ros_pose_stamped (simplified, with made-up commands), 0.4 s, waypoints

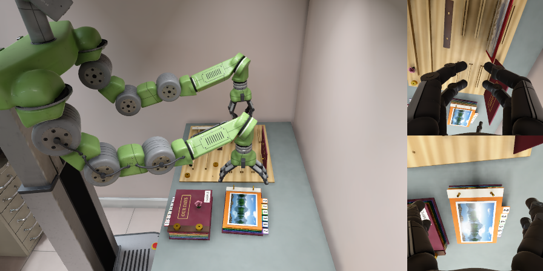R 607 -31 105, 0 0 -100, 98 -19 0, 126, tips 18 -88 138, 18 88 138, -18 88 138, -18 -88 138. L 648 277 203, 3 0 -100, 100 4 3, 27, tips 19 22 146, 18 -21 147, -18 -21 147, -18 22 147. Base. Camera 465 -847 904, 0 82 -57, 100 -5 -7
right_pose: {position: {x: 0.6066, y: -0.0309, z: 0.1053}, orientation: {x: -0.771, y: -0.636, z: 0.000, w: 0.000}}
right_gripper: {position: 0.1261}
right_thumb: {thumb_x: 0.0183, thumb_y: -0.0878, thumb_z: 0.1381}
right_index: {index_x: 0.0184, index_y: 0.0882, index_z: 0.1379}
right_middle: {middle_x: -0.0184, middle_y: 0.0881, middle_z: 0.1381}
right_ring: {ring_x: -0.0184, ring_y: -0.0881, ring_z: 0.1375}
left_pose: {position: {x: 0.6475, y: 0.2774, z: 0.2029}, orientation: {x: 0.693, y: 0.721, z: 0.009, w: 0.013}}
left_gripper: {position: 0.0271}
left_thumb: {thumb_x: 0.0185, thumb_y: 0.0218, thumb_z: 0.1464}
left_index: {index_x: 0.0184, index_y: -0.0213, index_z: 0.1468}
left_middle: {middle_x: -0.0184, middle_y: -0.0215, middle_z: 0.1469}
left_ring: {ring_x: -0.0184, ring_y: 0.0215, ring_z: 0.1467}
base: {forward: 0.0000, left: 0.0000, turn_left: 0.000}

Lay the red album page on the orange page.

right_pose: {position: {x: 0.6069, y: -0.0308, z: 0.1057}, orientation: {x: -0.771, y: -0.636, z: -0.001, w: 0.001}}
right_thumb: {thumb_x: 0.0183, thumb_y: -0.0884, thumb_z: 0.1374}
right_index: {index_x: 0.0184, index_y: 0.0882, index_z: 0.1380}
right_middle: {middle_x: -0.0184, middle_y: 0.0886, middle_z: 0.1374}
right_ring: {ring_x: -0.0184, ring_y: -0.0883, ring_z: 0.1373}
left_pose: {position: {x: 0.6689, y: 0.3169, z: 0.1987}, orientation: {x: 0.753, y: 0.658, z: 0.012, w: 0.013}}
left_gripper: {position: 0.0275}
left_thumb: {thumb_x: 0.0185, thumb_y: 0.0216, thumb_z: 0.1471}
left_index: {index_x: 0.0184, index_y: -0.0216, index_z: 0.1469}
left_middle: {middle_x: -0.0184, middle_y: -0.0217, middle_z: 0.1473}
left_ring: {ring_x: -0.0184, ring_y: 0.0218, ring_z: 0.1468}
base: {forward: 0.0001, left: 0.0000, turn_left: 0.000}
